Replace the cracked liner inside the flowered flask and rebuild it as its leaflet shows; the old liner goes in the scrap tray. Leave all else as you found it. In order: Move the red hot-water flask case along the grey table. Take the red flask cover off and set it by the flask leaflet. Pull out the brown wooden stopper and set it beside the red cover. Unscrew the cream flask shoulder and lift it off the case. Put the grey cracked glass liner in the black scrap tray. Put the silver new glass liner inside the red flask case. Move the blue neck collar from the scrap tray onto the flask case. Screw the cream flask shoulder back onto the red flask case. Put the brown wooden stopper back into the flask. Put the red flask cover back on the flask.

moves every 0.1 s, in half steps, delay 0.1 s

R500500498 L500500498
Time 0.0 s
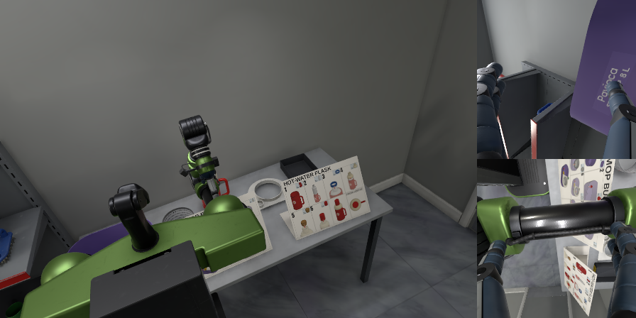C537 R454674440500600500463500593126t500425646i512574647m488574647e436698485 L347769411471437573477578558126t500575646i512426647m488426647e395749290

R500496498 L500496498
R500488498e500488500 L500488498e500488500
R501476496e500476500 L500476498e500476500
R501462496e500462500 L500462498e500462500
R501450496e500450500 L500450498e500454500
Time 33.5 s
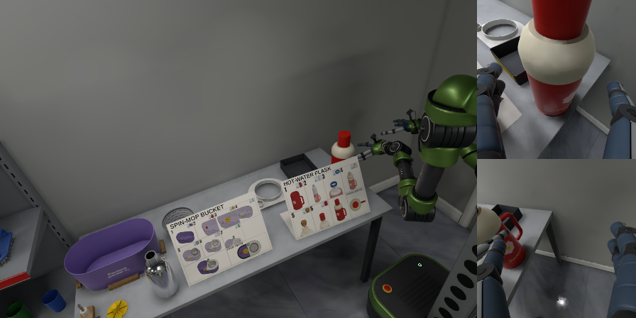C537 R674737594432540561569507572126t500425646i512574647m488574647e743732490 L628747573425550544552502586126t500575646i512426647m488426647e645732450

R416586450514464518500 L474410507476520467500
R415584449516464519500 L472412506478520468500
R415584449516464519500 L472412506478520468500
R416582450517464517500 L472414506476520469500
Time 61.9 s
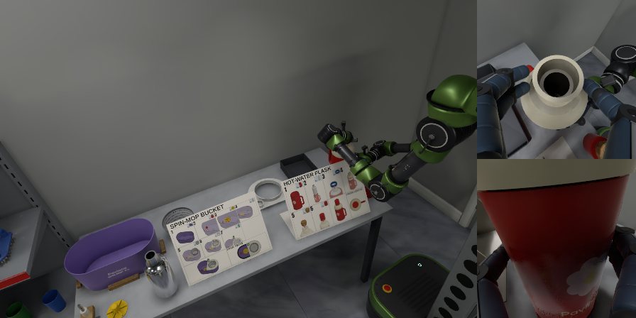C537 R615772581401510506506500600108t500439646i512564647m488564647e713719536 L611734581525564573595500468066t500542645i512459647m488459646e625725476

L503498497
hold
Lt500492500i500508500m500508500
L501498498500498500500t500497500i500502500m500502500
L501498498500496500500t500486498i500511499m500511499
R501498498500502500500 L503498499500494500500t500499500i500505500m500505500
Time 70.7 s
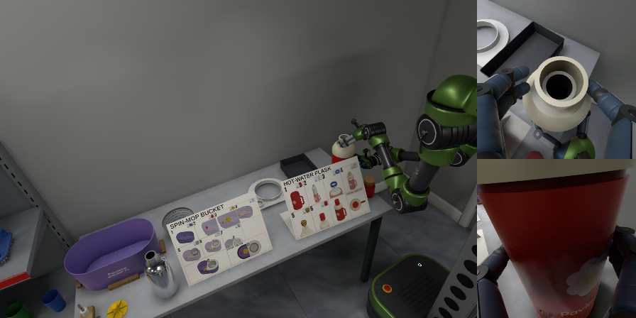C537 R615772581405510528529500596108t500439646i512564647m488564647e721727522 L613734580447566554572502569067t500543645i512459647m488459646e642731459

R501498503500474500500 L490494498503626497500
R501498503500472500500 L490492498503630497500
R501498503500476500500 L490490498503612497500
R501498503500482500500 L491490496503586497500
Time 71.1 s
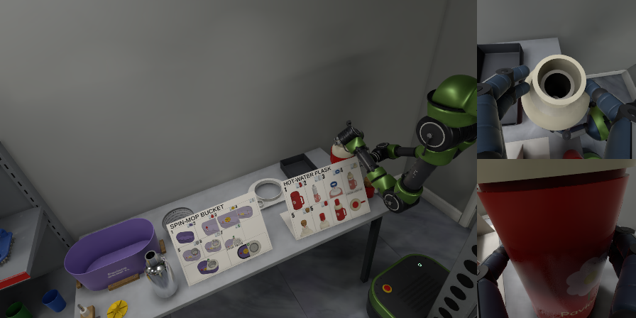C537 R615772581401510512512500599108t500439646i512564647m488564647e715721533 L612734581501565576600501498066t500542645i512459647m488459646e630728469

L495494496501552498500
hold
L501496498498510499500
L501498498
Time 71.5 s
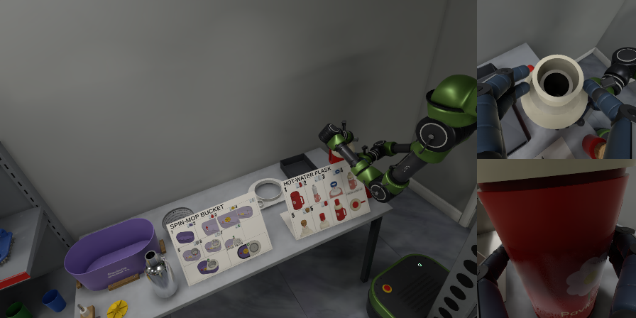C537 R615772582401510507507500600108t500439646i512564647m488564647e713719536 L612734580524564573595500468066t500542645i512459647m488459646e625725475

hold
hold
L501498498500498500500t500492500i500508500m500508500
L503498499499494502500t500497500i500502500m500503500
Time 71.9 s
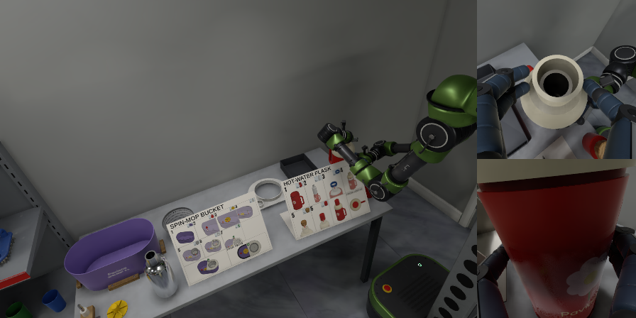C537 R615772582401510506506500600108t500439646i512564647m488564647e713719537 L612734580525564572594500467066t500542645i512459647m488459646e624725476

Lt500485498i500511499m500511499
L503498499500494500500t500495500i500505500m500505500
R501496496500502500500 L503498499500488500500t500501500i500505500
R501498496500504500500 L503500497500478500500t500493499i500505499m500504500
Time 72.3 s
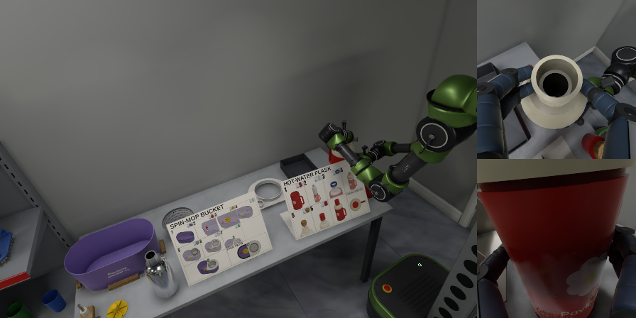C537 R615772582401510506506500600108t500439646i512564647m488564647e713719537 L612734580523565573595500470052t500535645i512465646m488466646e625725475

R502498494500510500500 L508500497500454500500t500478495i500515497m500514498
R502498494500516500500 L510500497500430500500t500465488i500523494m500523494
R502498494500520500500 L511500498502414501500t500463486i500526493m500526493
R502498494500520500500 L511498500502406501500i500528492m500527492
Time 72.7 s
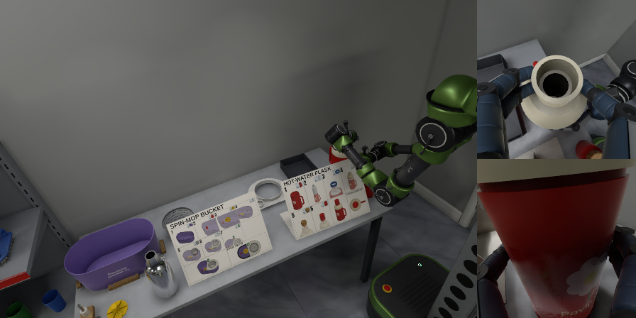C537 R614772581401510512512500599108t500439646i512564647m488564647e716722531 L612734580501565576600500498050t500534644i512466646m488467646e633729466

R504498495500520500500 L510498502502404501500
R503498497502522501500 L509498504502404501500
R503498497502522501500 L509500504502404501500
R505498498502522501500 L509500504502406501500
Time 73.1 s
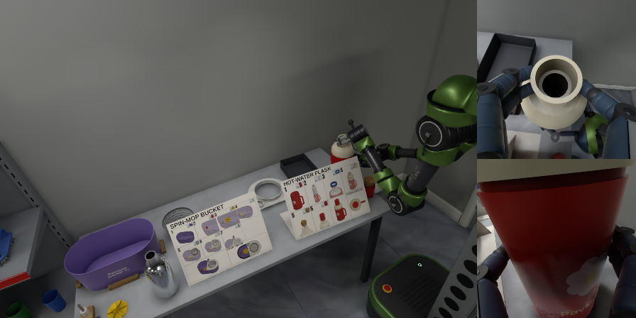C537 R614772581403511523523500597108t500439646i512564647m488564647e720726524 L613734580461566565586501551049t500533644i512466646m488467646e641731459

R505498498500522500500 L509500506504406501500
R504498500500522500500 L505500508503406503500
R504498500500522500500 L505500508501404503500
R504498500502522501500 L503498510502406501500
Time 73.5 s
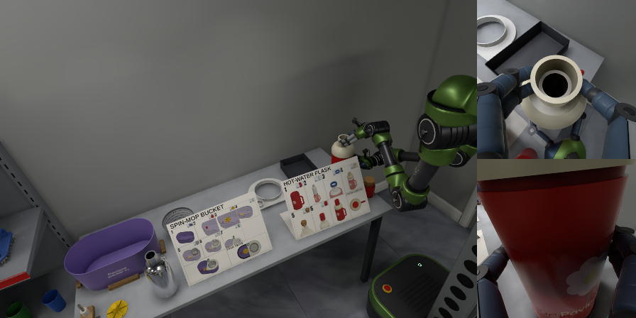C537 R614772580406511532533500595108t500439646i512564647m488564647e722728520 L613733581436565540553501585049t500533644i512466646m488467646e643730464

R504498500502520501500 L503498508504420501500
L500498504503440503500
R504498501500510500500 L500498500501466503500
hold
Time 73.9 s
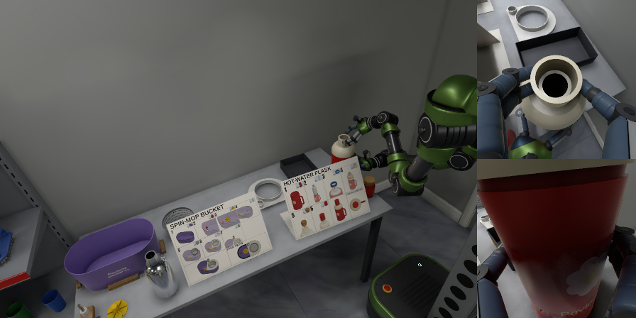C537 R614772580410510542542500591108t500439646i512564647m488564647e725729515 L614733582424565506509500600049t500533644i512466646m488467646e647726479

hold
hold
hold
L499498497500502500500t500473492i500522495m500521495
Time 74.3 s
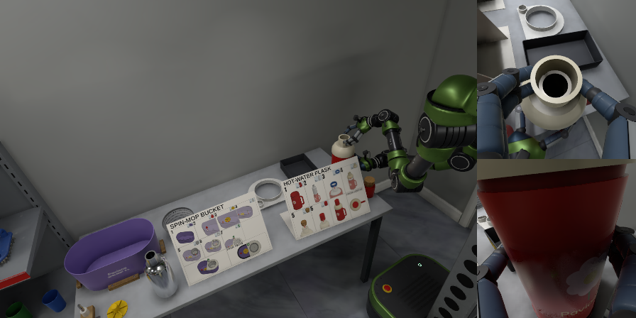C537 R614772580410511543543499590108t500439646i512564647m488564647e725729515 L614733582424564502502500600049t500533644i512466646m488467646e648725482

L499498497500504500500t500491498i500508499m500507499
R504498501499500502500 L497498497500506500500t500501500i500499500m500499500
L497498497500508500500t500502500i500498500m500498500
R502498501500496500500 L498500495500518500500t500502500i500497500m500497500
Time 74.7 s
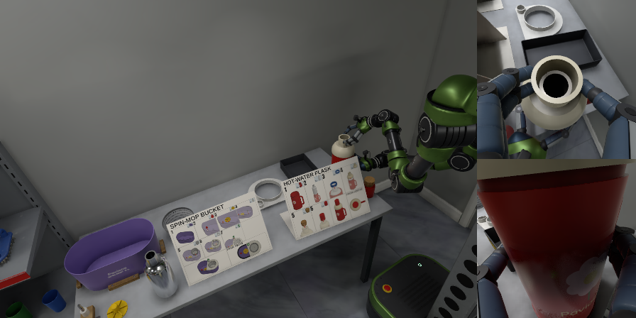C537 R614772581410510543543500590108t500439646i512564647m488564647e725729515 L614733582424565503504500600053t500536644i512465647m488466646e648725481

R502498501500494500500 L498500493500532500500t500503500i500496500m500496500
R502496501500488500500 L495500490500560500500t500506500i500495500m500494500
R502496501500482500500 L496500488500584500500t500506501
R502496501500478500500t500539499m500467501 L492498486500600500500t500504501i500497500
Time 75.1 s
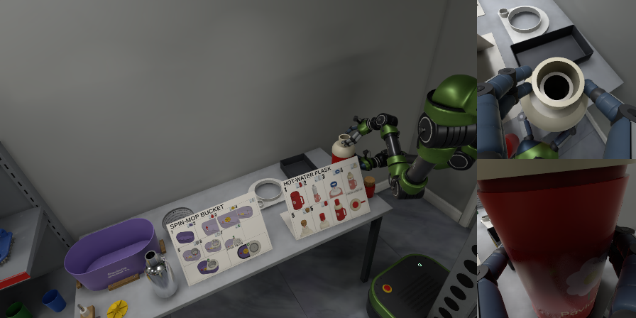C537 R615772581408510538538500592108t500439646i512564647m488564647e724729517 L613734581428565525534501594064t500541645i512461647m488460646e645729470

R501496503500478500500 L494496487503606499500t500501501
R501496503500478500500 L493496491503610499500
R501498503500476500500 L492496493503614499500
R501498503500474500500 L491494495503620499500
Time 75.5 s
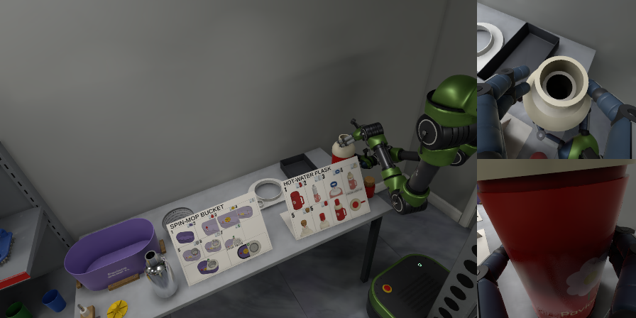C537 R615772581404510527527500596108t500439646i512564647m488564647e721727522 L612734580451566558577502563066t500543646i512459647m488459646e642731460

R500498504500474500500 L491494496503626497500
R501498503500474500500 L490492498503630497500
R501498503500476500500 L490492498503612497500
R502498501500482500500 L491492496503586499500
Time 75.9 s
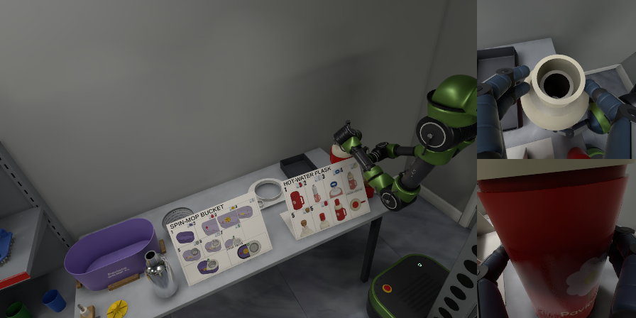C537 R615772581401510513513500599108t500439646i512564647m488564647e716723531 L612734581501565576600501497066t500542646i512459647m488459646e634729465

L495494496501552498500
R501498496500494500500
hold
hold
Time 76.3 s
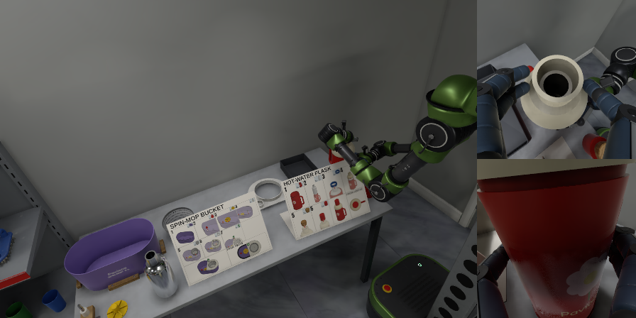C537 R615772582401510506506500600108t500439646i512564647m488564647e713719537 L612733580525564573595500468066t500542646i512459647m488459646e625725476

hold
hold
L501498498500498500500t500493500i500508500m500508501
L501498498500496500500t500497500i500502500m500503501
R503498497500502500500 L503498499500494500500t500485498i500511499m500511499
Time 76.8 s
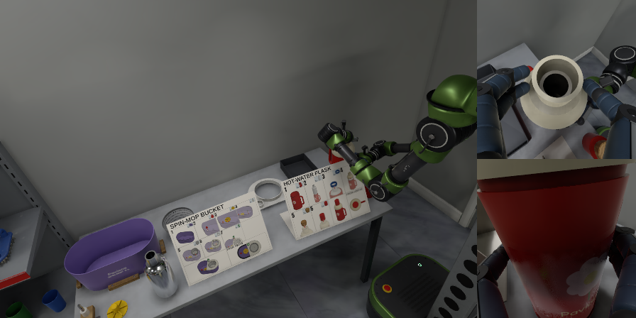C537 R615772581401510506506500600108t500439646i512564647m488564647e713719537 L612733580525564572595500468064t500541646i512460647m488460646e625725476

L503498499500494500500t500495500i500505500m500505500
L503498499500488500500t500501500i500505500m500505500
R501498496500504500500 L503498499500478500500t500490498i500507499m500507499
R501498496500510500500 L507500498499454502500t500475493i500516496m500516496
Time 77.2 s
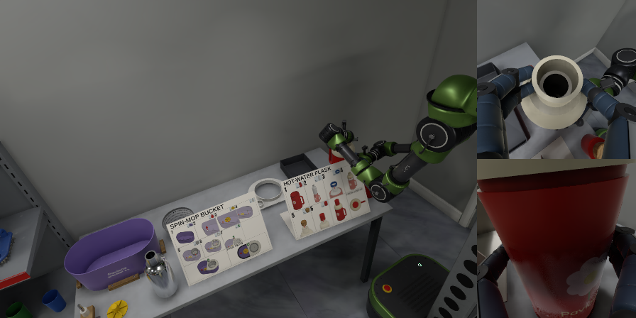C537 R615772581401510507507500600108t500439646i512564647m488564647e714720536 L612733580521564574596500473054t500538646i512466647m488467647e626726474

R501498496500516500500 L510500497499430502500t500463486i500525493m500525493
R502498494500520500500 L512500496500414500500t500463486i500526492m500526492
R504498495500520500500 L511498498502406501500i500527492m500528492
R503498497500522500500 L511498500502404501500
